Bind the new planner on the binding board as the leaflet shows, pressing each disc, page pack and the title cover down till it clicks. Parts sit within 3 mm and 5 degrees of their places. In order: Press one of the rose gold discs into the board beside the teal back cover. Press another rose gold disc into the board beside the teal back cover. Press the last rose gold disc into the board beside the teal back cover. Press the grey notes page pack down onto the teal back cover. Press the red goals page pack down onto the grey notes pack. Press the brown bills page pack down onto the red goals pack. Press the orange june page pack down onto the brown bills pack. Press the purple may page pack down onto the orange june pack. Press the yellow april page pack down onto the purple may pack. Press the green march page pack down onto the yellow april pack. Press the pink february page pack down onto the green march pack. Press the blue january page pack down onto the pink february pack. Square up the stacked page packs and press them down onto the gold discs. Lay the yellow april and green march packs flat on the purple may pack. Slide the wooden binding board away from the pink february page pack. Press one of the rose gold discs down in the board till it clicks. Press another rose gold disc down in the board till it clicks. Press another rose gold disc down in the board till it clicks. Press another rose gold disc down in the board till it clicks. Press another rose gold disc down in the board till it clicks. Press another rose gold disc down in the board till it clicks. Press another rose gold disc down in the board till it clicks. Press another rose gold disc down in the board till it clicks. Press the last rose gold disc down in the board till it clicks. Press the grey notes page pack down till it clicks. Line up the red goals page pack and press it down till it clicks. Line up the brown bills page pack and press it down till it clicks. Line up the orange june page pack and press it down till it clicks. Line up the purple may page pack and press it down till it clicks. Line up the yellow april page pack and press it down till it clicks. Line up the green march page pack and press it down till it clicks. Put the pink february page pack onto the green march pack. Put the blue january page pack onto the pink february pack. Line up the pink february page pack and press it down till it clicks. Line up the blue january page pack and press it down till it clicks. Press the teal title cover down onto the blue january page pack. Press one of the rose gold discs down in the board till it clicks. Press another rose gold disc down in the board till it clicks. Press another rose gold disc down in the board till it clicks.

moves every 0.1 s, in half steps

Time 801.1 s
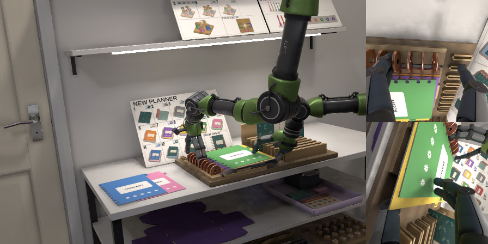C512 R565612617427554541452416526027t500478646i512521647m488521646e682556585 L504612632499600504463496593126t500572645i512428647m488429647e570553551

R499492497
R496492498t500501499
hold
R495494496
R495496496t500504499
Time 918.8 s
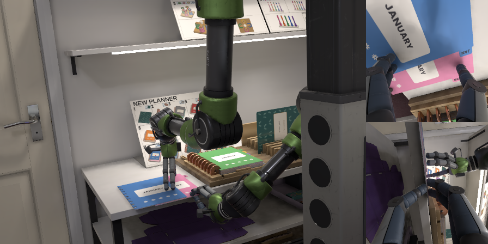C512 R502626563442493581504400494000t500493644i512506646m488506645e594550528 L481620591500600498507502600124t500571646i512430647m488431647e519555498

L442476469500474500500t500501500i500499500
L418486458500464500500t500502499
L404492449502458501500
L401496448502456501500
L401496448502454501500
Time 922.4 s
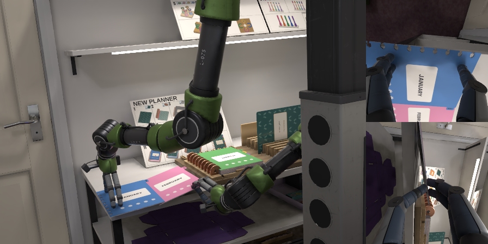C512 R505619564439491579489403481000t500493644i512506646m488506645e602553530 L431622566500600499460501592126t500572646i512428647m488428646e508553500

R534448513534496474500t500526484i500475485
R533440511534494485500 Lm500502501
R528426502529492500500
R515412487525492514500 L503502497
R495400469517492521500 L503496497
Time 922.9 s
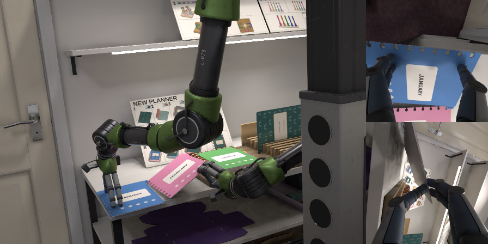C512 R510604564435479573485409460000t500494644i512506646m488508646e615555533 L432622566500600499460501592126t500572646i512429647m488428647e508553500

R479402460511494523500t500525485m500477487 L503476497m500502501
R472412456508496521500 L503450497501500498500m500501500
R478436466506498516500 L500420485503500493500t500501500m500499500
R488462479 L497398463508502482500
L496394447513504473500
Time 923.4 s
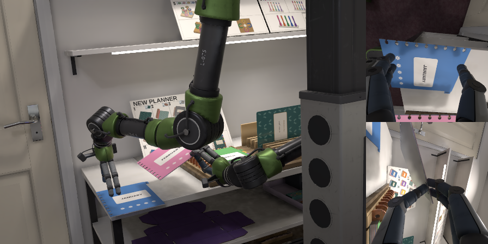C512 R505589557436468570496410456000t500494644i512506646m488508646e616555532 L431609563506600502460500592126t500572646i512429647m488428647e508554499

L495404445513506471500
Rt500524486m500475486 L498430457511506476500
L498460475
hold
hold
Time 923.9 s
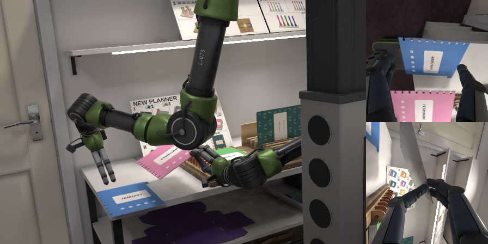C512 R505589557436468570496410456000t500494644i512506646m488508646e616555532 L431598556519598508463500593126t500572646i512429647m488428647e504553498

hold
hold
L503498499 B501494500
B504484500
R504498500 L504496500500500500500 B507471500
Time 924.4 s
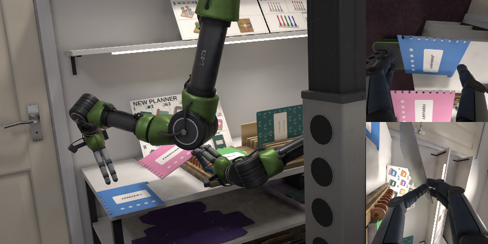C512 R507589559436468570496410456000t500494644i512506646m488508646e618555534 L433598558519598508463500593126t500572646i512429647m488428647e506553499

B510459500
B512449500
B513441500
B514436501
B515433501
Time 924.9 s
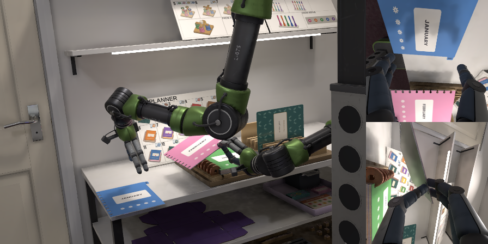C512 R531589578436468570497410456000t500494644i512506646m488508646e639555551 L457597577519598508463500593126t500572646i512429647m488428647e527553516

Rt500523487m500474485 B516433501
B515435500
B514439500
B513445500
B511454500
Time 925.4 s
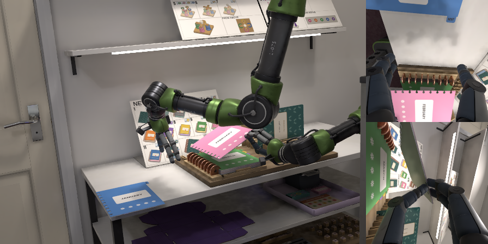C512 R556589598436468570497410456000t500494644i512506646m488508646e665555572 L482597597519598507463500593126t500572646i512429647m488428647e553553537

B508464500
B506475500
B503487500
hold
hold
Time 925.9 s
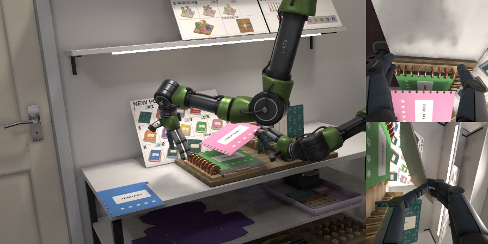C512 R563589604436468570497410456000t500494644i512506646m488508646e674555579 L489597603519598507463500593126t500572646i512429647m488428647e562553544

hold
hold
hold
Rt500523488m500474484
hold
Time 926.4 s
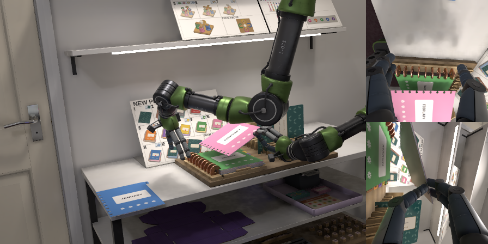C512 R563589604436468570497410456000t500494644i512506646m488508646e674555579 L489597603519598508463500593126t500572646i512429647m488428647e562553544

hold
hold
hold
hold
hold
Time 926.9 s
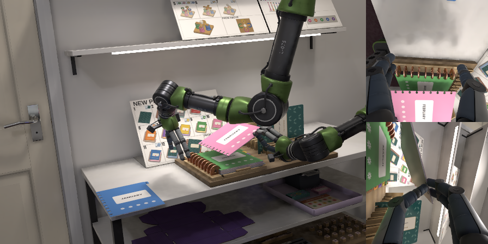C512 R563589604436468570497410456000t500494644i512506646m488508646e674555579 L488597602519598508463500593126t500572646i512429647m488428647e562553544

R497516497499502506500
R491534491497504512500
R485550489497504516500
R484552488496504518500
R488546492
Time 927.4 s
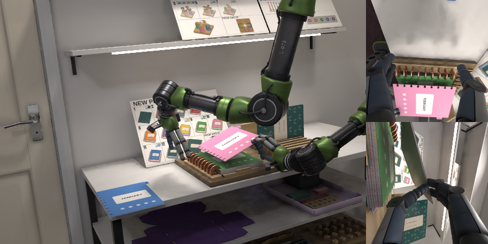C512 R560597602441464572504410458000t500494644i512506646m488508646e665554576 L488598602519598508463500593126t500572646i512429647m488428647e562553544

R495536496497502507500t500522488m500473483
R501526498
R503520499
hold
hold
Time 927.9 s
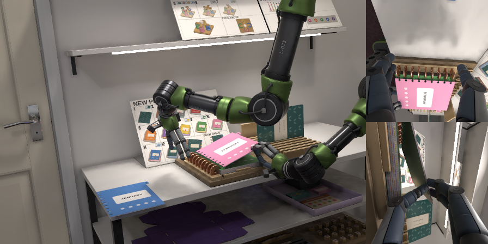C512 R560602602442464573505409459000t500494644i512506646m488508646e658552574 L489597602519598508463500593126t500572646i512429647m488428647e562553544

hold
hold
hold
hold
hold
L519496507
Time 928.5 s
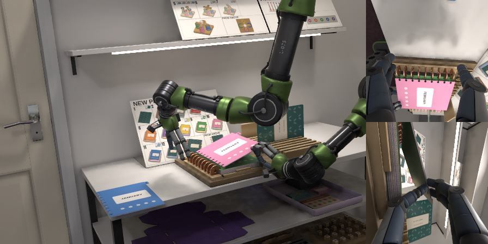C512 R560602602442464573505409459000t500494644i512506646m488508646e657552574 L489597602519598508463500593126t500572646i512429647m488428647e562553544

R501500498500498500500 L535496514501500498500
R497500497 L549494518502500496500
R495498496 L553494520502498496500
R492498494 L553494520502498496500
R490498493 L552496522
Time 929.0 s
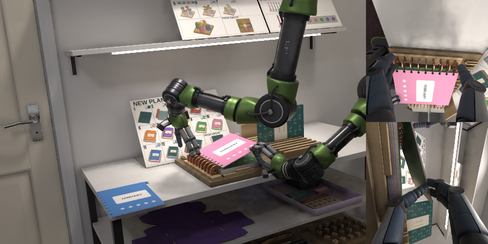C512 R558602601441464572505409459000t500494644i512506646m488508646e657552573 L498597606521597509462500593126t500572646i512429647m488428647e567554543

R490498493 L552494522502500496500
R490498493 L552494522502500496500
R494498495501500498500 L554494522
R499500497497502497500 L554496521500498496500
R503500499492504494500t500522489i500475484m500473482 L558502522
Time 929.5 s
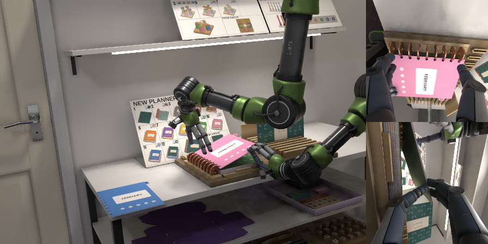C512 R556603600441466573503408460000t500494644i512506646m488508646e654551572 L509596611523597509462501592126t500572646i512429647m488428647e572555541

R503502499485504493500 L560510523
R503506497479504493500 L558518522
R503506497473504492500 L546522519
R505506498471506491500 L532526512
R504508500470506493500 L519528507
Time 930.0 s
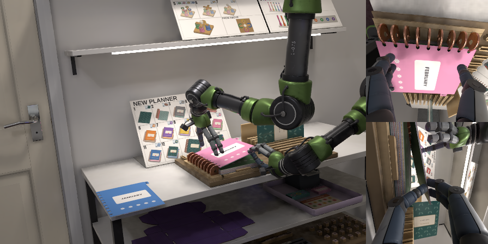C512 R557604600442483580496403476000t500493645i512506646m488506645e659552574 L519600615524597509461501592126t500572646i512429647m488428647e577556538

R504508500470504493500 L512528503
R504508500470504493500 L506528501
Rt500523488m500475485 L503528499
R503500499490502498500 L501526498
L501522498
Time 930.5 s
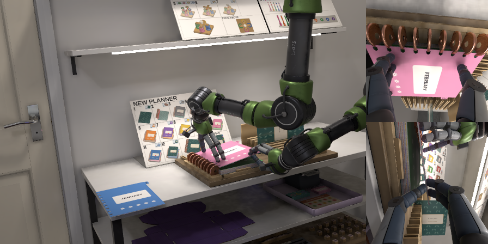C512 R557606600444498582492401492000t500492645i512505646m488506645e662553575 L519607616524597509461501592126t500572646i512429647m488428647e578556538

L501518498
Li500499500
hold
Lt500500499
hold
Rt500524487i500477486
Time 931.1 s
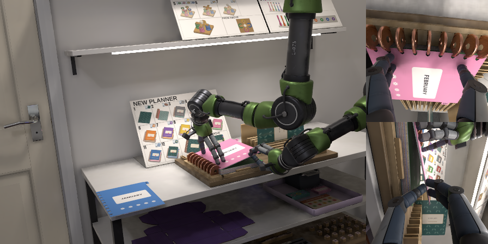C512 R557606600444498583492401492000t500492645i512504645m488506645e662553575 L519608616524597509461501592126t500572645i512428647m488428647e578556538

Rt500519491i500482490m500481489 Li500501500
Rt500507497i500494497m500493497
Rt500499500i500501500m500501500
Rt500498500i500502500m500502500
R502500501t500497500i500503500m500503500 Lt500500501
hold
Rt500498500m500501500 L503502499
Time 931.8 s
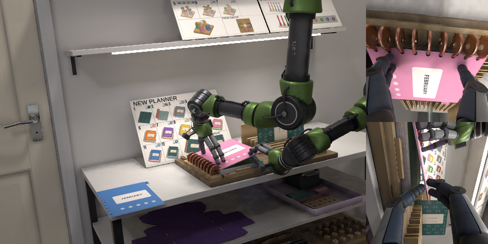C512 R557606600444498583492401492003t500488646i512508646m488509645e662553575 L519608616524597509461501592126t500573646i512428646m488428647e578556538

hold
Rm500499500 Li500501501
hold
Rt500500499 Lt500499500
R503500495
R507502490
R509506484 Lt500496501i500504501m500503501
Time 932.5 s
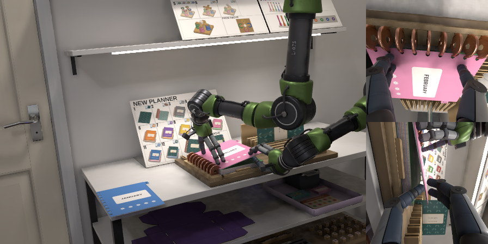C512 R558607600444498583492401492005t500486645i512508646m488509645e662553575 L519608616524597509461501592126t500572646i512428647m488428647e578556538

R509508484 Lt500492503i500507502m500506502
R507510485t500502500 L503504497498502499500t500492503i500508502m500506502
R505510489 Lt500494502i500506502
R503510493 Lt500497501m500501500
R504508495 L503504497498500499500t500498500i500503501m500499499
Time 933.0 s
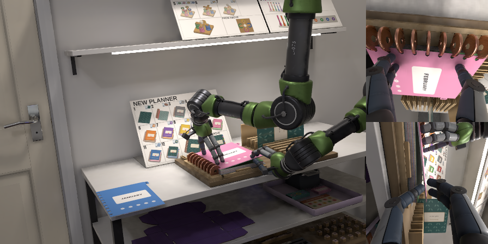C512 R559609597444498583492401492004t500487645i512508646m488509645e661553574 L519608616524597509462501593120t500569647i512430647m488434649e578556538

R503506497t500502500 Lt500499500i500502501m500498499
R503508497 L503504499498500499500
Lt500501500i500501500m500498499
R502506496 Lm500498499
R503504493t500499500 L503498497i500500499m500498499
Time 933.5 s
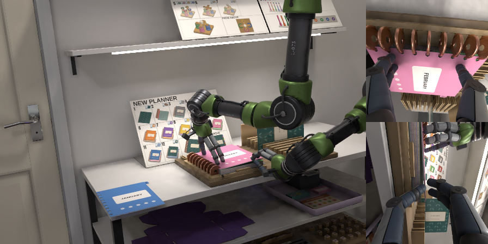C512 R559610597444498583492401492002t500490645i512508646m488509645e661553574 L519609616525597508462502592122t500570647i512431647m488432648e577556539

R508502484t500498500 L503494497t500501500i500499500
R517494468 L503486499m500499500
R523488455t500498500i500502500m500501500 L503482499t500502499i500498500m500498500
R522488462i500503500m500502500 L503484499
Ri500503501m500503501
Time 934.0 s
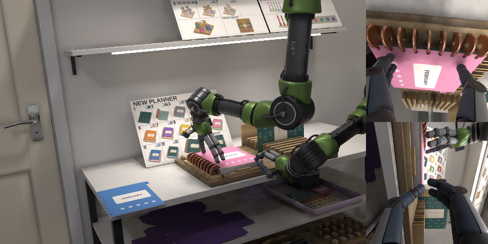C512 R562610590444498583492401492005t500487645i512510646m488510645e662553573 L519607616525597508462502592126t500572646i512429647m488429647e577556538

R505496494500500500500
Ri500502501m500502501 L502498501
Ri500501500
hold
hold
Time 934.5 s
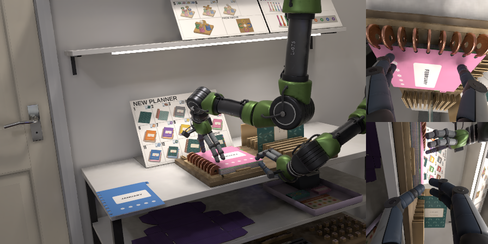C512 R562609590444498583492401492008t500487645i512512647m488512646e663553573 L519606616525597508462502593126t500572646i512429647m488429647e577556538

L520498505500502500500
L538500513500506500500
L559502525500508500500
L568502529500508500500
L568502529500508500500
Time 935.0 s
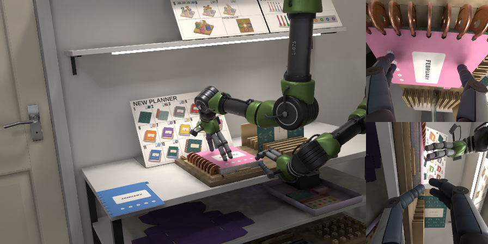C512 R562609590444498583492401492008t500487645i512512646m488512646e662553573 L528607620525597506466503594126t500572646i512429647m488429647e580556537

L559502525500508500500
L540510514
L520518505
L507524499
L503524499
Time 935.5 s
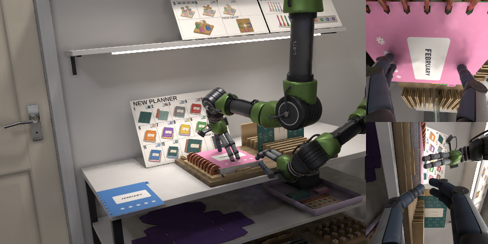C512 R562609590444498583492401492008t500487645i512512646m488512646e662553573 L535609622525597506469502595126t500572646i512427646m488429647e581556536

L503528499
L503534497
L503536497i500502501
L504538495i500504501
Lt500502499
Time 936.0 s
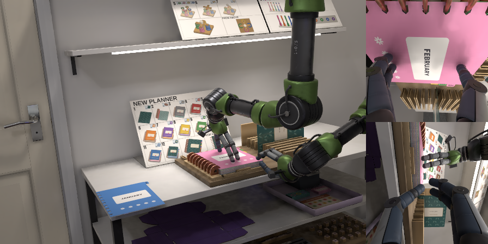C512 R563609589444498583492401492008t500487645i512512646m488512646e662553573 L534609623524597507469501595126t500571646i512426645m488429647e581556536

Li500505502
Lt500503499
Li500506503
Lt500504499i500507503
Li500508504
Li500508504
L503536495i500509504
L503526495t500504500
L503514495i500509504
L503508497i500509503
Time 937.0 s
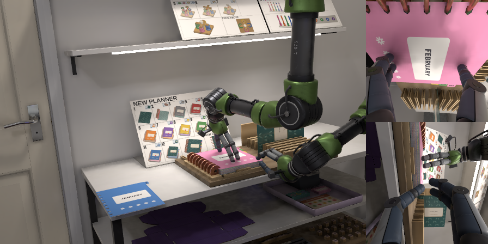C512 R563609589444498583492401492008t500487645i512512646m488512646e662553573 L534609622524597506469502595126t500573646i512428647m488429647e581556536

L503504499
L506502501
L510502502t500501499
L514502504i500508502
L514502504t500500499i500507502
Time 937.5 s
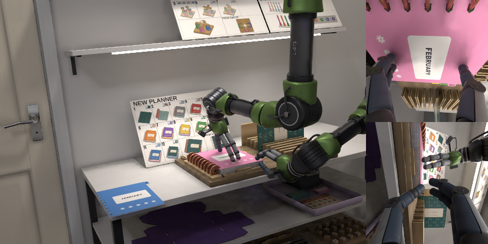C512 R562609590444498583492401492008t500487645i512512646m488512646e663553573 L535609622525597505469503595126t500575645i512430647m488429647e581556536

L510496502t500499500
L504486500t500498500i500505502
L489470495t500498500i500504501
L471456487t500498500i500498499
L440446472i500495498
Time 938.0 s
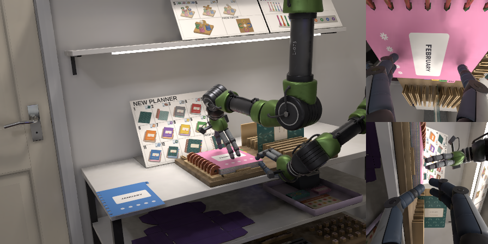C512 R562609590444498583492401492008t500487645i512512646m488512646e663553573 L534605622525597505469503595124t500573645i512435649m488429647e581556536

L416444462i500494498
L411454459
L424466465
L454482476
hold
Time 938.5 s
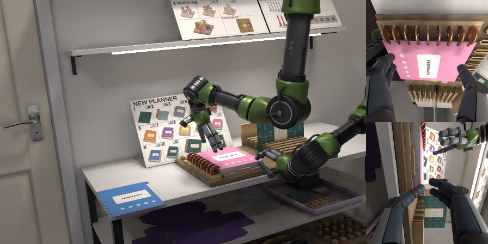C512 R562609590444498583492401492008t500487645i512512646m488512646e663553573 L518597615526596506469503595126t500572645i512429647m488429647e575555540

L497496497
hold
L503498499
L499498497
L483500490501498503500
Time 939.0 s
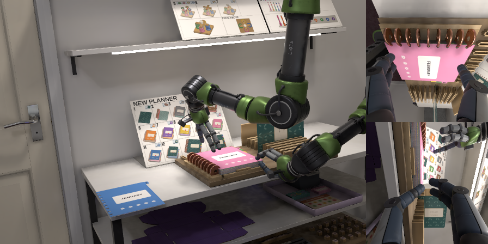C512 R562609590444498583492401492008t500487645i512512646m488512646e663553573 L517596615525597506469503595126t500572645i512429647m488429647e574555541

L460500482
L431502468500496504500
L409502458500494504500
L396504452499494506500
L395502452501494507500
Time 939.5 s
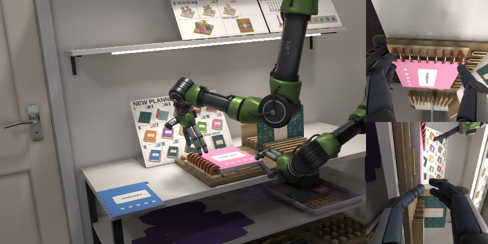C512 R562609590444498583492401492008t500487645i512512646m488512646e663553573 L502597608523597507466502594126t500572645i512429647m488429647e568554543

L407502457501494507500
L428500465
L459500479500498504500
L483498490
hold
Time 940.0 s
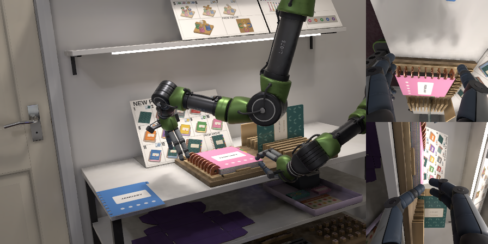C512 R562609590444498583492401492008t500487645i512512646m488512646e663553573 L488598602520598508464500593126t500572645i512429647m488429647e561553544

hold
hold
B500502500
B499507500
B498515500
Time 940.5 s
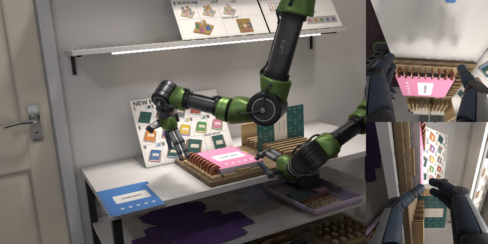C512 R562609589444498583492401492008t500487645i512512646m488512646e662553572 L487597602519598508464500593126t500572645i512429647m488429647e560553544

B496523500
B495532500
B494539499
B494546499
B493551499
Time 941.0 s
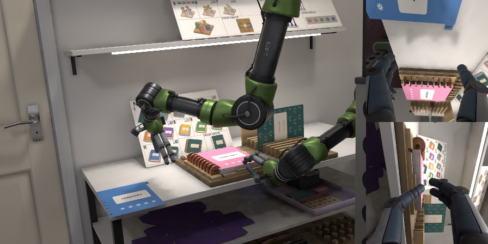C512 R548609580444498583492401492008t500487645i512512646m488512646e648553563 L473597592519598508464500593126t500572645i512429647m488429647e546553534

B492556500
B491560499
B490563499
B490566499
B490567500
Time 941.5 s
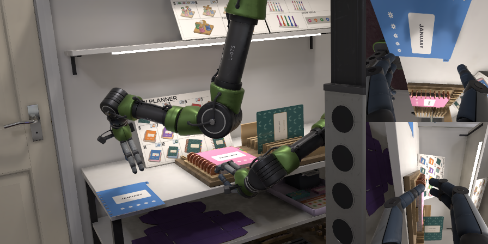C512 R522609562444498583492401492008t500487645i512512646m488512646e622553545 L447598575519598508464500593126t500572645i512429647m488429647e520553517

B491567500
R502500501 B491566499
B491564499
B491561499
B491556500
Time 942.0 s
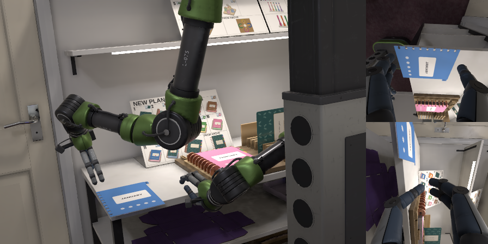C512 R493609544444498583492401492008t500487645i512512646m488512646e594553526 L419598557519598508464500593126t500572645i512429647m488429647e492553498

B492551500
B493546500
B495540499
B496532499
B496524499
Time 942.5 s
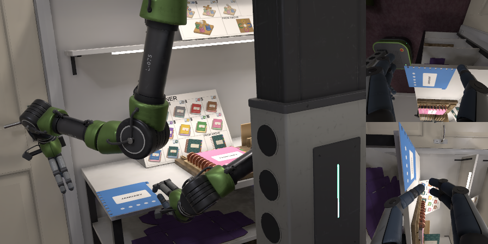C512 R474609531444498583492401492008t500487645i512512646m488512646e575553514 L400598544520598508464500593126t500572645i512429647m488429647e473553486

B497516500
B499509500
hold
hold
hold
